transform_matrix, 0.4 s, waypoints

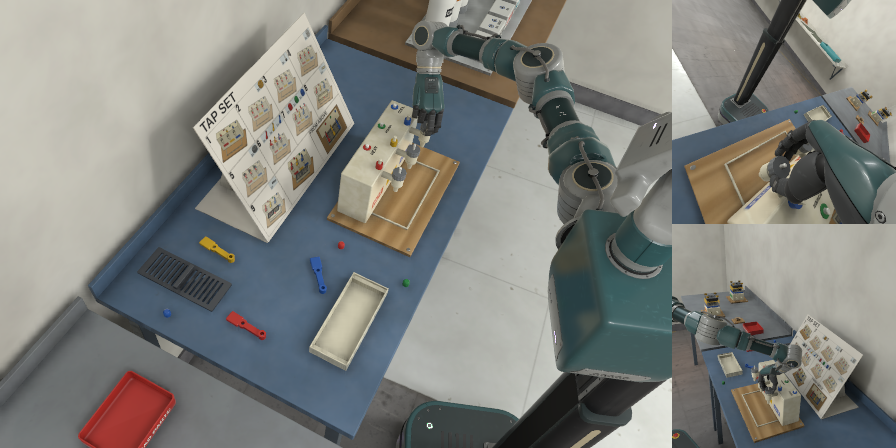R 285 -630 988, -1 0 -100, -17 99 0, 26, tips 15 24 124, 25 63 126, 7 65 125, -10 43 56, -22 42 51. Base. Camera 469 510 2042, 1 -60 -80, -99 -11 7
matrix: -0.986 -0.167 -0.007 0.285 -0.167 0.986 0.002 -0.630 0.006 0.003 -1.000 0.988; gripper: 0.026; thumb: 0.015 0.024 0.124; index: 0.025 0.063 0.126; middle: 0.007 0.065 0.125; ring: -0.010 0.043 0.056; little: -0.022 0.042 0.051
base: 0.000 0.000 0.000

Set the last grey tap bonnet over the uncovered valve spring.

matrix: -0.972 0.234 -0.006 0.286 0.234 0.972 -0.004 -0.629 0.005 -0.005 -1.000 0.984; gripper: 0.010; thumb: 0.018 0.044 0.118; index: 0.022 0.052 0.122; middle: 0.007 0.059 0.123; ring: -0.011 0.043 0.055
